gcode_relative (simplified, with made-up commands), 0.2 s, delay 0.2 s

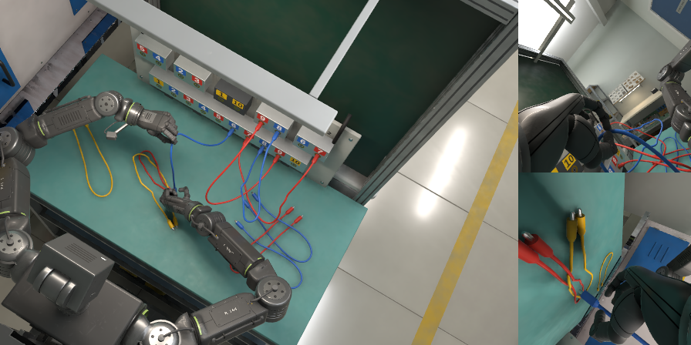R 494 25 88, 73 57 -38, -66 73 -18, 14, tips 14 21 90, 14 58 92, 5 37 62, -9 34 56, -18 32 50. L 543 49 319, 9 -73 -68, -14 67 -73, 0, tips 16 -29 91, 19 -43 92, 6 -38 53, -9 -36 47, -18 -35 42. Base. Camera 16 -312 1710, 38 8 -92, 49 -86 13

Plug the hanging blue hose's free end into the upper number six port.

T1 G91 G1 X0.0 Y0.0 Z0.0 A0.0 B0.0 C0.0 S13.6
T2 G91 G1 X0.0 Y0.3 Z0.0
